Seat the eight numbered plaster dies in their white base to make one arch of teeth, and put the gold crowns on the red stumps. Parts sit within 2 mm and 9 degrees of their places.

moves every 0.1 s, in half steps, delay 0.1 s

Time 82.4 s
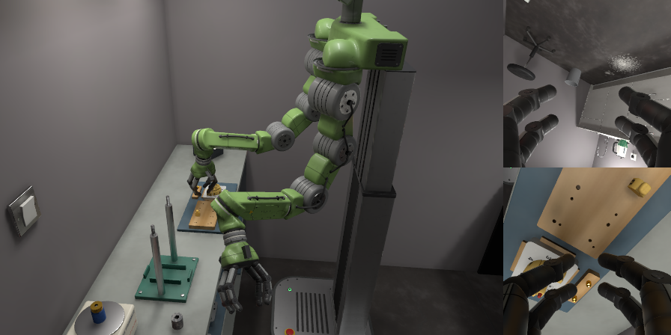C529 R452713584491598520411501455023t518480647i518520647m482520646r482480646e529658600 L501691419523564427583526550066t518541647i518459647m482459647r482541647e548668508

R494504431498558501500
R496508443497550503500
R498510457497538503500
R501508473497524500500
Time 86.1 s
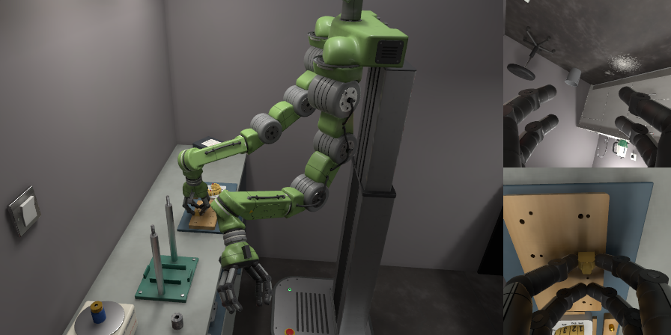C529 R450723566502598521400500508014t518485647i518515646m482506647r482493646e516646588 L501691419523564427583526550066t518541647i518459647m482459647r482541647e548666509

R504494502
R504488502
R501480502
R501472502
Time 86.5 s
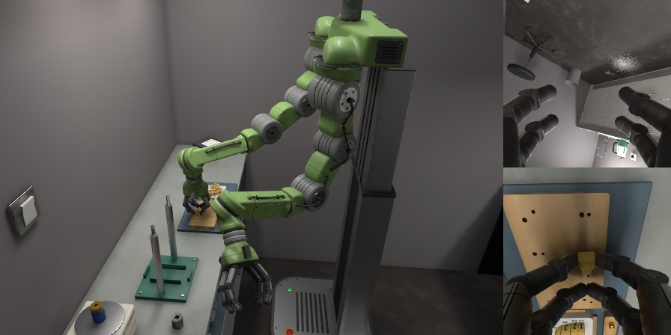C529 R450722566502598521400500508014t518485647i518515646m482506647r482493646e517646588 L501691419523564427583526550066t518541647i518459647m482459647r482541647e548666509

R503466510500494500500
R503462521500484500500
R504466536500472500500
R503474547502460499500
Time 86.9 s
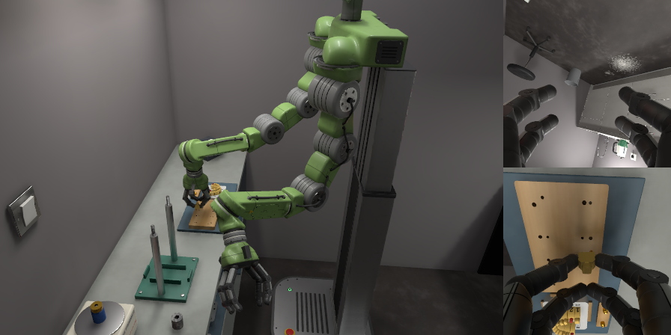C529 R450715568500598520400499500014t518485647i518515646m482506647r482493646e519647590 L501691419523564427583526550066t518541647i518459647m482459647r482541647e548666509

R505482559502450499500
R503488566500444500500
R505496570500440500500
R503498568502438499500
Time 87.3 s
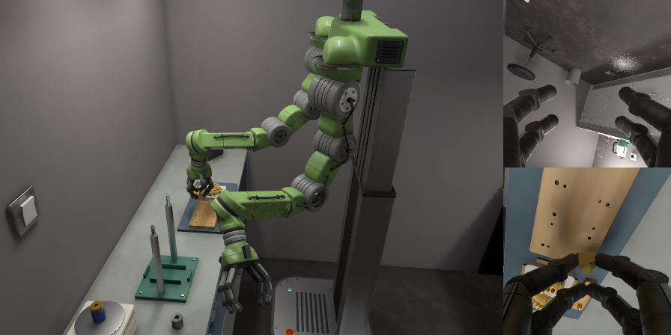C529 R450711579493598519405500469014t518485647i518515646m482506647r482493646e526653597 L501691419523564427583526550066t518541647i518459647m482459647r482541647e548666509

R505500567503438500500
R506500566501440502500
R506500566500440500500
R506498566500440500500
